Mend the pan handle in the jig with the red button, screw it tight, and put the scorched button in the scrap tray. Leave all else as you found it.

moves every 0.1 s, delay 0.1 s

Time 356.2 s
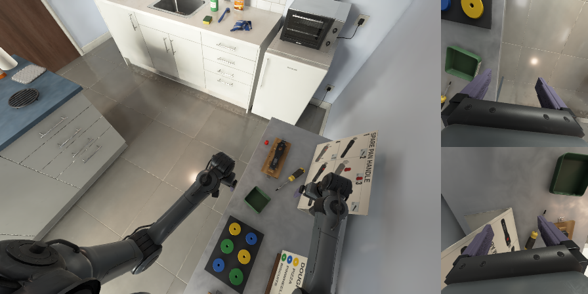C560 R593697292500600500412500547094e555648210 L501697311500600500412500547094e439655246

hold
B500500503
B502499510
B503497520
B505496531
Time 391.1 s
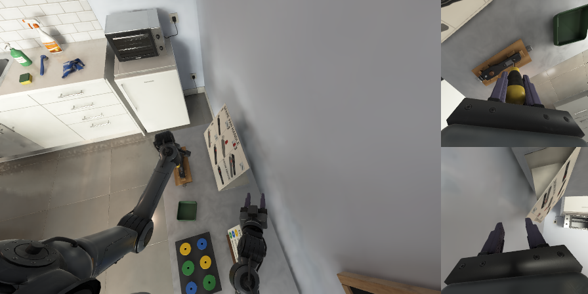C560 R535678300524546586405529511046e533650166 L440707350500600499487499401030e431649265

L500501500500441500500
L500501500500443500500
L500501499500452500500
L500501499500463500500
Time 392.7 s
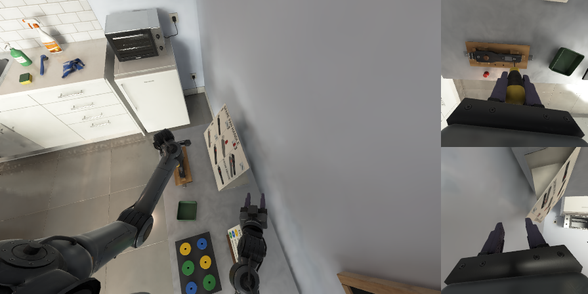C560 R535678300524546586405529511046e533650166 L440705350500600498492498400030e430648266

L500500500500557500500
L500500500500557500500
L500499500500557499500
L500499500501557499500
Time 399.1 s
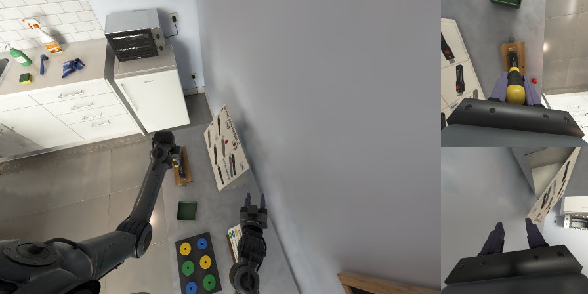C560 R535678300524546586405529511046e533650166 L440704350499600500403499525030e431650260

L500500500501558500500
L499500500500558500500
L500500500500557500500
L500499500500557500500
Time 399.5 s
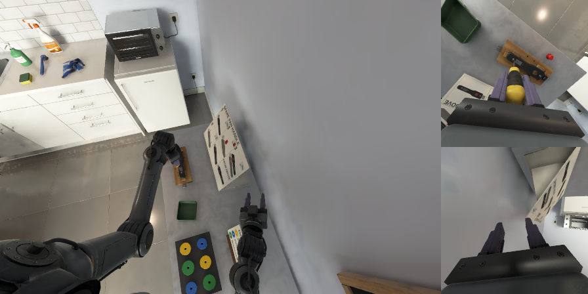C560 R535678300524546586405529511046e533650166 L440704350499600501458499591030e432650260

L500500499500558500500
L500500500500557500500
L500500501500557500500
L500500500500556500500
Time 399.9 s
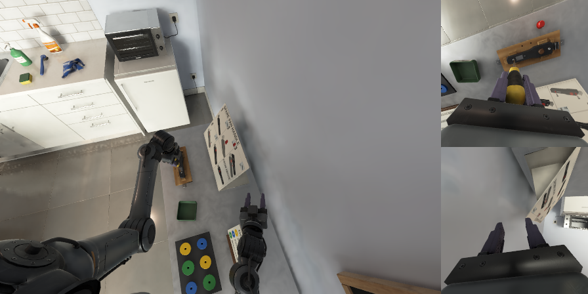C560 R535678300524546586405529511046e533650166 L440705350500600501552499585030e433649263

L500500500500548500500
L500500500500537500500
L500503500500520500500
L500507500499504500500
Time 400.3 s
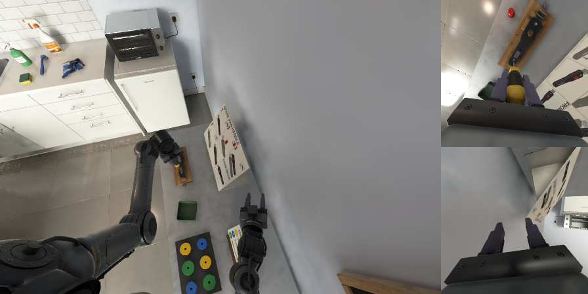C560 R535678300524546586405529511046e533650166 L440705350501600501584499555030e433648267

L500506500499486500500
L500502500500470500500
L500501499501456500500
L500501499501447500500
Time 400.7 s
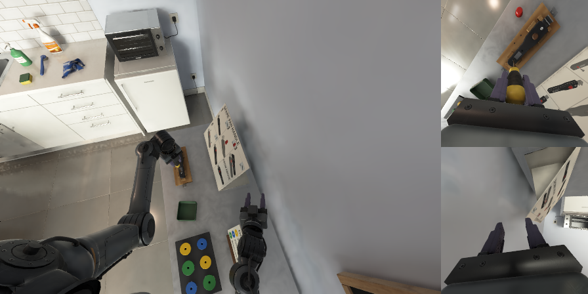C560 R535678300524546586405529511046e533650166 L439706350500600501547499588030e432649264

L500501500500443500500
L500501500500442500500
L500501500500441500500
L501501500500441499500
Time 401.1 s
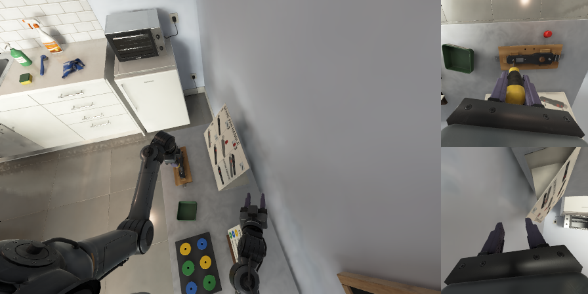C560 R535678300524546586405529511046e533650166 L440706350499600501473499596030e432650261

L500501500501442499500
L501501500501442500500
L500501501500442500500
L500501501500442500500
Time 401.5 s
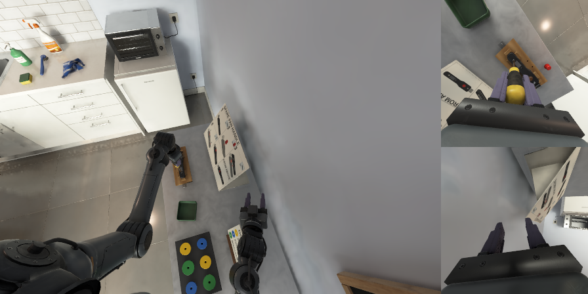C560 R535678300524546586405529511046e533650166 L440706350499600499405499531030e431650260

L500501501501441500500
L500501500501442500500
L500501501501442500500
L500501501501442501500
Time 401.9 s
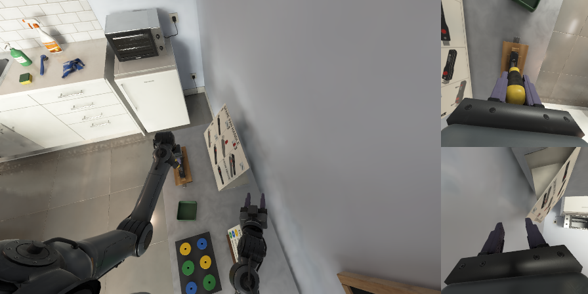C560 R535678300524546586405529511046e533650166 L440706350499600499410499456030e431650262

L500501500500442501500
L499501500500442500500
L499501500500442500500
L499501500500442501500
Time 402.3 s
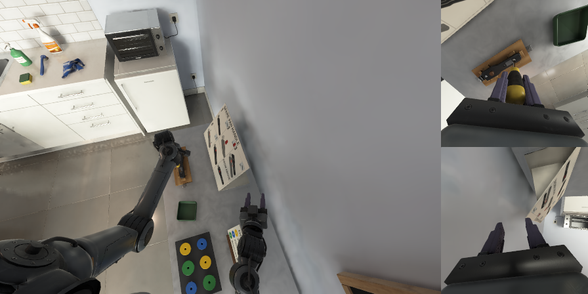C560 R535678300524546586405529511046e533650166 L440706350500600498477498403030e431649265

L500501500500442501500
L500501500500444500500
L499501499501452500500
L500501499501463500500
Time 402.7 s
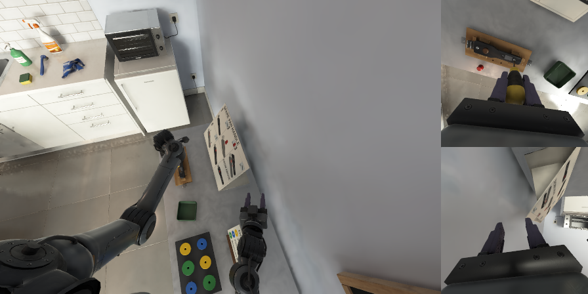C560 R535678300524546586405529511046e533650166 L440706350501600499561499421030e433647270

L500501500500479500500
hold
hold
hold
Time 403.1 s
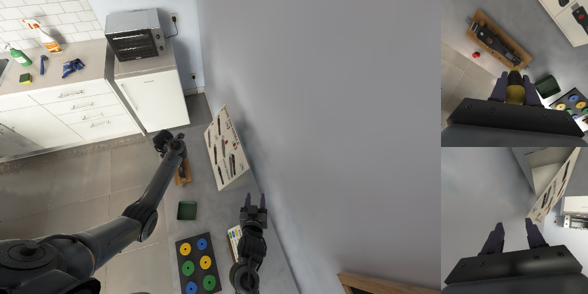C560 R535678300524546586405529511046e533650166 L440706350501600499570498429030e434646271

L500496500
L500493500500503500500
L500494500500516500500
L500497500500530500500
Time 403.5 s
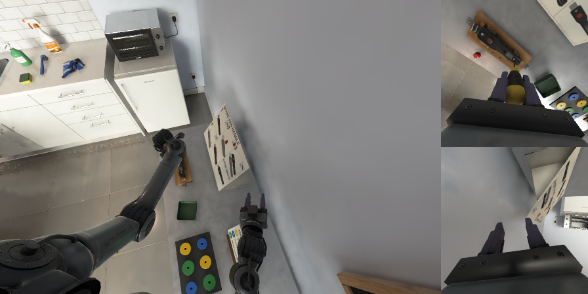C560 R535678300524546586405529511046e533650166 L440704350501600499563499422030e431647271

L500499500500543500500
L500500500500553500500
L500500501501557499500
L500500500501557499500
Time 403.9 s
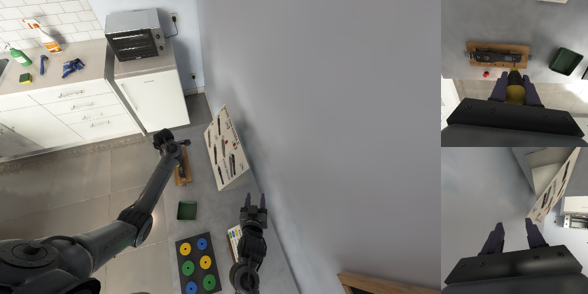C560 R535678300524546586405529511046e533650166 L440704350500600499482499402030e430648266

L501500500500557500500
L500500500500557500500
L500500500500558500500
L500499500500558500500
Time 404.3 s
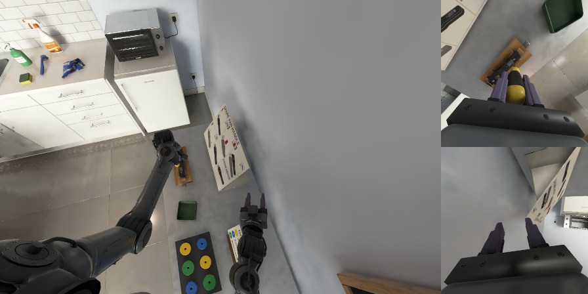C560 R535678300524546586405529511046e533650166 L440704350499600499413499451030e430649262

L500500499500557500500
L500500500500557499500
L500500500500557499500
L500499500500557500500
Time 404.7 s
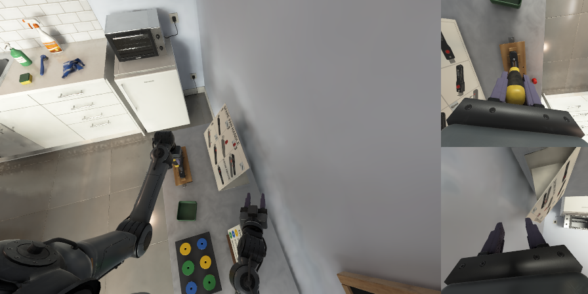C560 R535678300524546586405529511046e533650166 L440704350499600500403499525030e431650260

L500500500500558500500
L500500500500558500500
L500499501501557500500
L500500500500557500500
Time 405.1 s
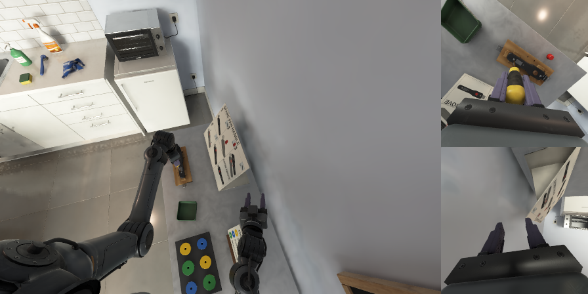C560 R535678300524546586405529511046e533650166 L440704350499600501458499591030e432650260

L500500500500558500500
L500500500500558500500
L500500500500557500500
L500499500500556500500
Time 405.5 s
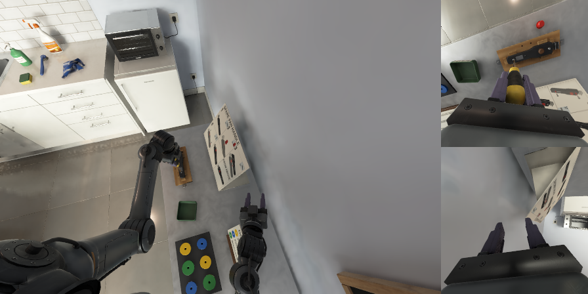C560 R535678300524546586405529511046e533650166 L440704350500600501552499586030e433649263

L500499500500548500500
L500500500500537500500
L500505500499520500500
L500508501499504500500
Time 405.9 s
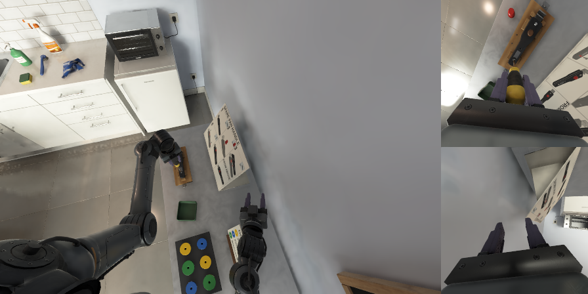C560 R535678300524546586405529511046e533650166 L440706350501600500584499554030e434648266

L500505501500486500500
L499501500501471500500
L500501499501457500500
L500501499500446500500
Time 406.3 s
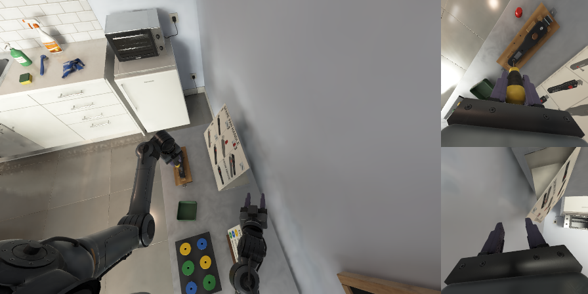C560 R535678300524546586405529511046e533650166 L439706350500600501547499588030e432649264

L500501500500443500500
L500501500500442500500
L500501500500442500500
L501501500500442500500
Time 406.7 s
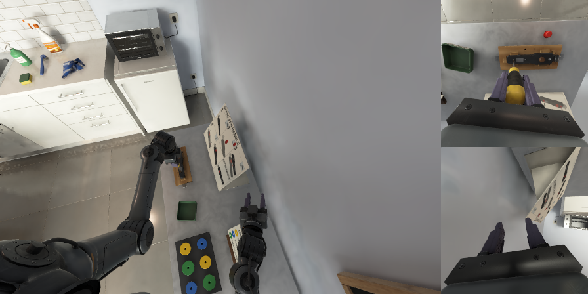C560 R535678300524546586405529511046e533650166 L440706350499600501472499596030e432650260

L500501500500443499500
L500501500501443499500
L501501500501442500500
L501501500500442500500
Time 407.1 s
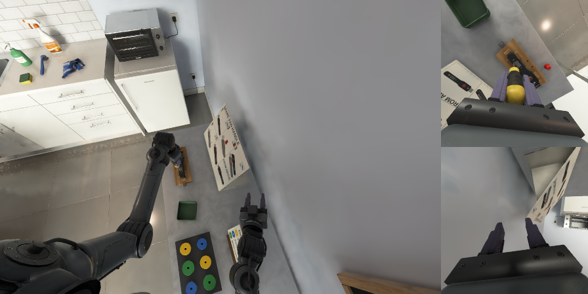C560 R535678300524546586405529511046e533650166 L440706350498600500405499530030e431650260

L500501501500442500500
L500501501501442500500
L500501501501442500500
L500501501501442500500
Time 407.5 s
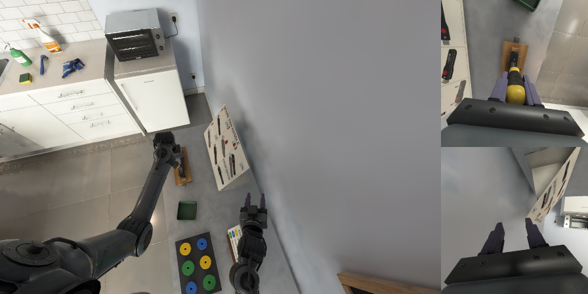C560 R535678300524546586405529511046e533650166 L440706350499600499416499446030e431650262

L500500501500443500500
L500500500500443500500
L500500500500442500500
L500500500500442500500
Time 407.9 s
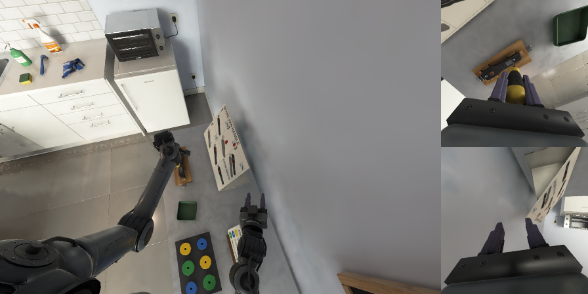C560 R535678300524546586405529511046e533650166 L440706350500600499477499403030e431648265

L500500500500443500500
L499500500500445500500
L500500500500452500500
L500500500500463500500e504498504
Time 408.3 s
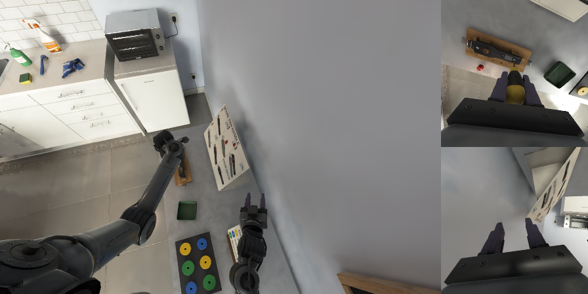C560 R535678300524546586405529511046e533650166 L440706350501600499561499421030e433647270

L500500500500480500500
L500500500500494500500
hold
L500500500500500500500
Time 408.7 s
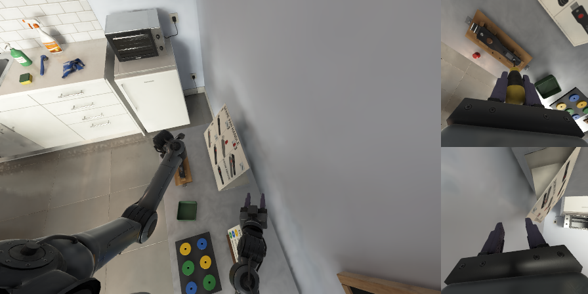C560 R535678300524546586405529511046e533650166 L440706350501600499570499428030e434647270

hold
L500496500
L500492500500503500500
L499494501500515500500
L500498500500529500500
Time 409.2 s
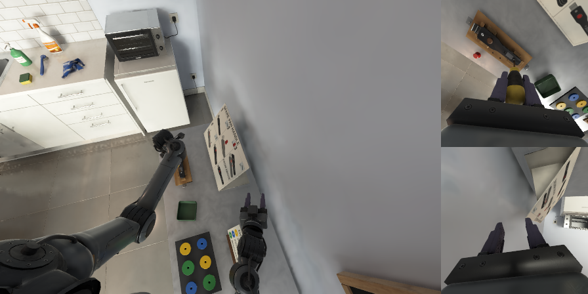C560 R535678300524546586405529511046e533650166 L440704350501600499566499425030e431647270

L500500500500543500500
L500500500500553500500
L500500500500557499500
L501500500500557499500
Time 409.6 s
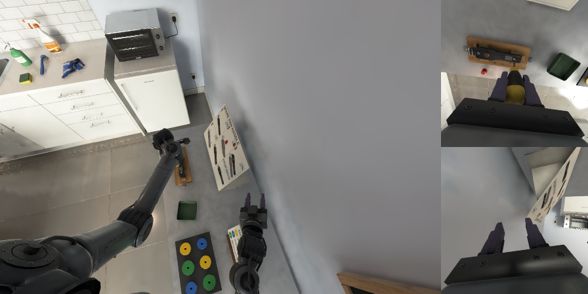C560 R535678300524546586405529511046e533650166 L440704350500600498503498400030e430648266

L501500500501557500500
L500499500501557500500
L500499499500557500500
L500500500500557500500
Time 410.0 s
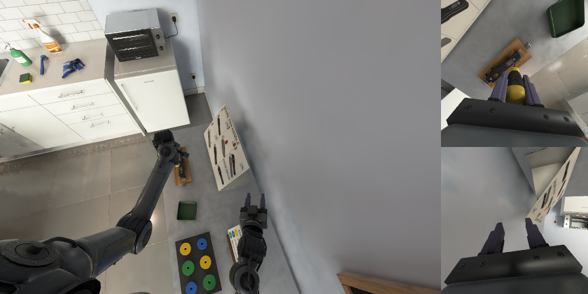C560 R535678300524546586405529511046e533650166 L440704350499600499426499433030e430650262

L500500500500557500500
L500500500500558500500
L500500500500558500500
L500500500500557500500
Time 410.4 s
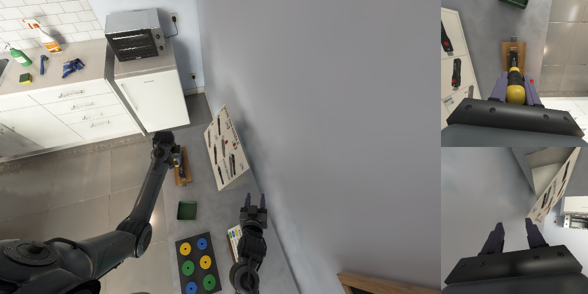C560 R535678300524546586405529511046e533650166 L440704350498600500401499515030e431650260

L500499500500557500500
L500499500500558500500
L500500500500558500500
L500500500500557500500
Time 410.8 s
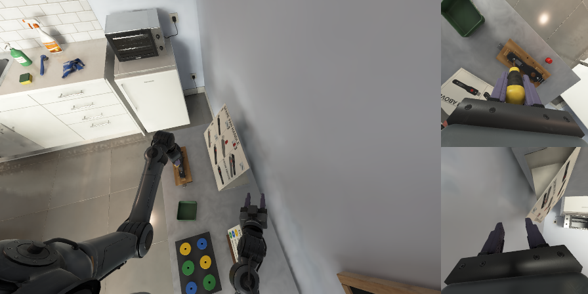C560 R535678300524546586405529511046e533650166 L440704350499600501448498586030e432650260

L500500500500557500500
L500500500500557500500
L500500500500558500500
L500499501499556500500
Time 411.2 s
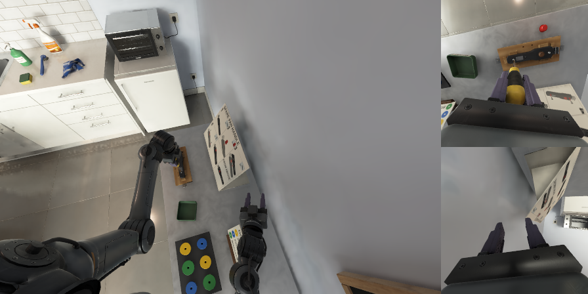C560 R535678300524546586405529511046e533650166 L440704350500600502532498595030e434649263

L499499501499548500500
L500500501500537500500
L500505499500520500500
L500508500500504500500
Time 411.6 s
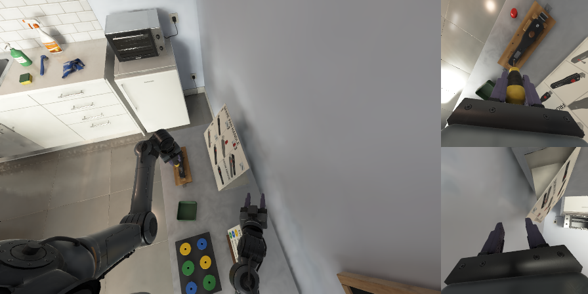C560 R535678300524546586405529511046e533650166 L440704350501600501583499556030e434648267

L500505500500486500500
L500501500500470500500
L500500499500457500500
L500500500500447500500
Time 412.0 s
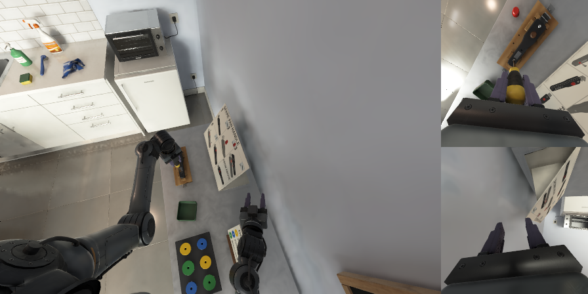C560 R535678300524546586405529511046e533650166 L440706350500600501556499583030e432649264

L500500500500443500500
L500500500500443500500
L500500500500443500500
L500500500500442500500
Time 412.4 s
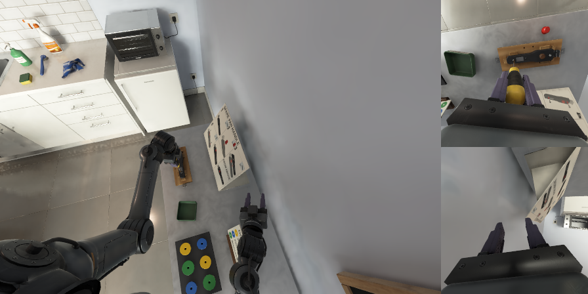C560 R535678300524546586405529511046e533650166 L440706350499600501483499599030e432650261

L500500500500442500500
L500500500500443500500
L500500501500443500500
L500500501501443500500
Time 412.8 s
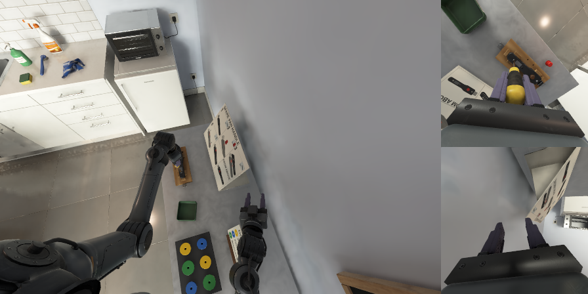C560 R535678300524546586405529511046e533650166 L440706350499600500408499540030e431650260

L500500500501442500500
L500500501501442500500
L500500501500443500500
L500500501500443500500
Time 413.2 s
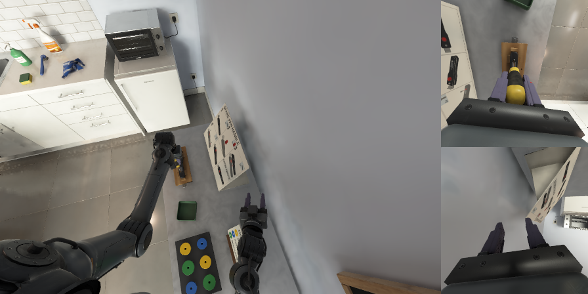C560 R535678300524546586405529511046e533650166 L440706350499600499411499455030e431650262

L500500500501443501500
L500500500501442501500
L499500501500442500500
L499500501500443500500
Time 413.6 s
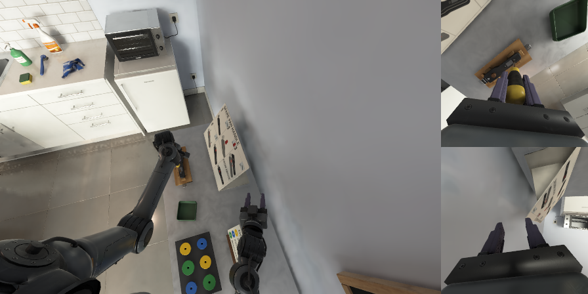C560 R535678300524546586405529511046e533650166 L440706350500600499478499403030e432649265

L500500500500443501500
L500500500500445501500
L499500500500452500500
L499500500500463500500
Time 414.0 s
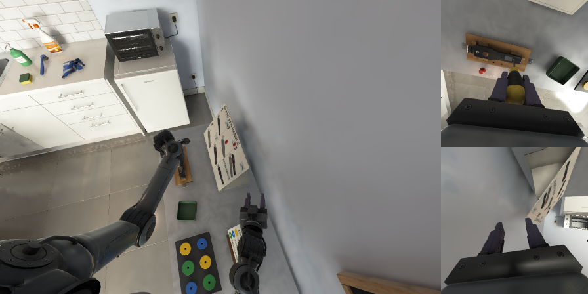C560 R535678300524546586405529511046e533650166 L440706350501600499556499417030e433647270

L500500500500480500500e500500502
L500500500500494501500
hold
L500500500500500500500
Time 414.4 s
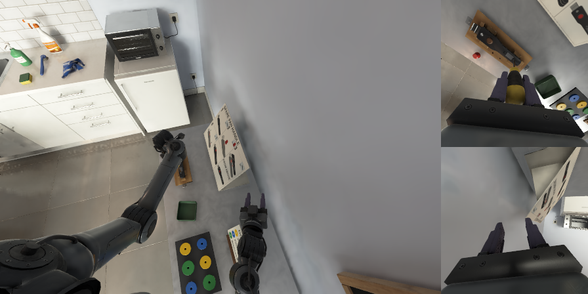C560 R535678300524546586405529511046e533650166 L440706350501600500570499428030e433647270

hold
L500499500
L499495500
L499491501500502500500
L499492501500515500500
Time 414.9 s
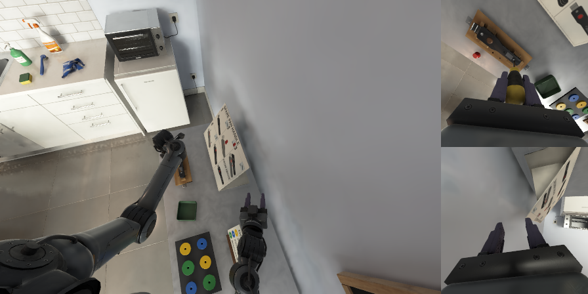C560 R535678300524546586405529511046e533650166 L439704350501600500569499428030e431647271

L500496501500530500500
L500497503500543499500
L499496507500552499500
L497495510500557500500
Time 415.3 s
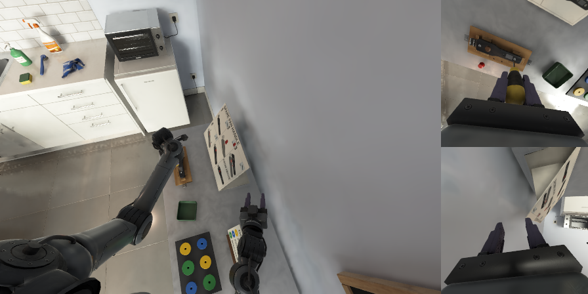C560 R535678300524546586405529511046e533650166 L439702352501600499515498401030e430647269

L497496511500557500500
L497497514500557500500
L496498516500557499500
L495498517501558499500
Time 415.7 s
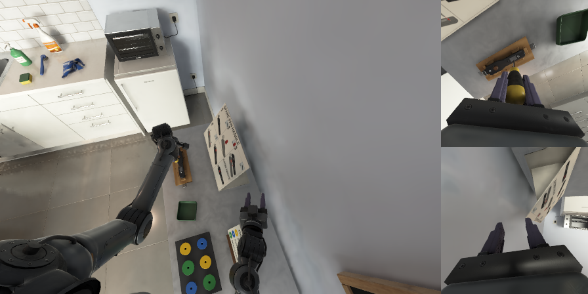C560 R535678300524546586405529511046e533650166 L438701357499600498442498418030e431647270

L495499518501558500500
L495500519500557500500
L495499520500557500500
L495499520501558500500
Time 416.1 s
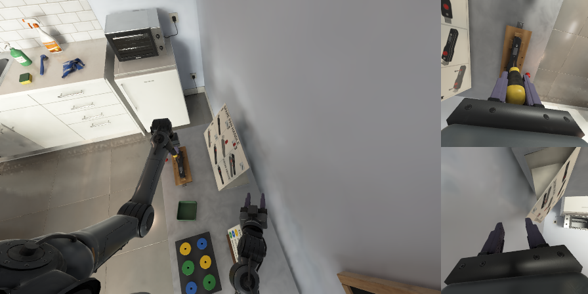C560 R535678300524546586405529511046e533650166 L436701365499600499400499492030e431645276

L495499519500558500500
L495499520500557500500
L494499520500557500500
L495499517500558500500
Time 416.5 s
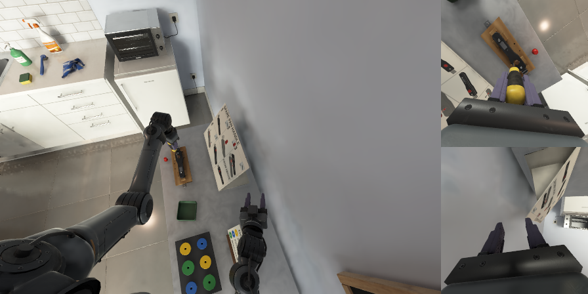C560 R535678300524546586405529511046e533650166 L433701374498600500439499579030e429640285

L496500516500558499500
L496502515500557499500
L496502513500557500500
L497503510501557500500
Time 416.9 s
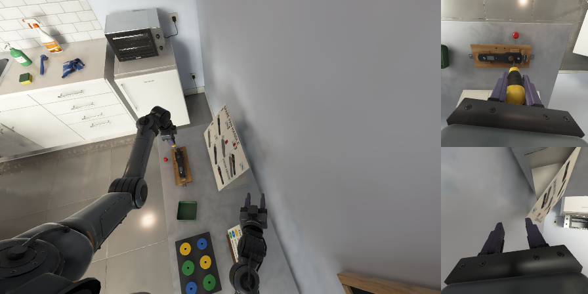C560 R535678300524546586405529511046e533650166 L431701380499600501511499599030e423633295

L498503508500556499500
L499503504500548500500
L499501503500536500500
L500502500500520500500
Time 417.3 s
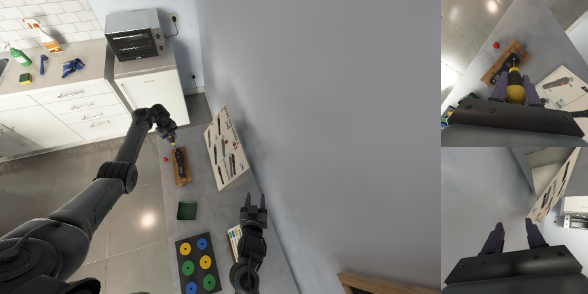C560 R535678300524546586405529511046e533650166 L430703383500600501581499559030e418625302

L500500501500507500500
hold
hold
hold
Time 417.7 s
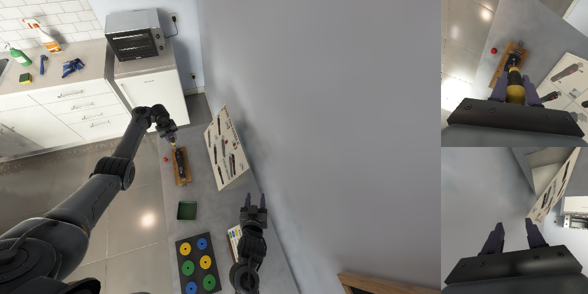C560 R535678300524546586405529511046e533650166 L430703383500600501585499553030e418624303

L499504499500499499500
L499509499
L499511500
L500510501500498500500
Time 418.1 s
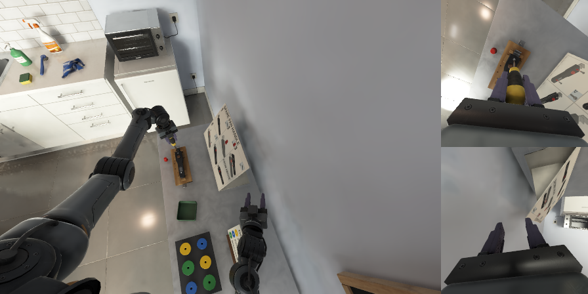C560 R535678300524546586405529511046e533650166 L430706383501600501584498554030e418624303

L500506500500485500500
L500505498500471500500
L501505498500457500500e508517485
L501505498500446500500e512518483
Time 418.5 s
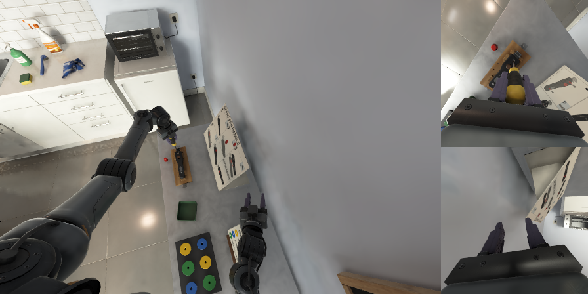C560 R535678300524546586405529511046e533650166 L430707384501600501557499582030e420627301

L501505497500442500500
L501505497501442499500
L501505498501441499500
L501504499500441499500
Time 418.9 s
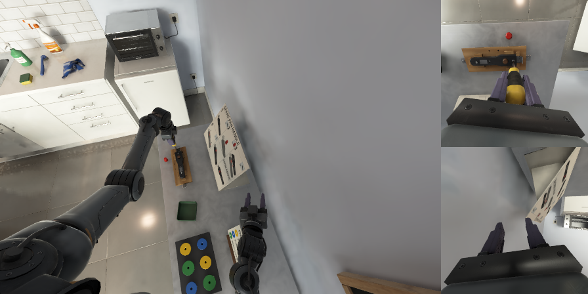C560 R535678300524546586405529511046e533650166 L430707383498600501463498593030e425632295

L501504499500441499500
L501504499501441499500
L501504499501441500500
L501503500501441500500
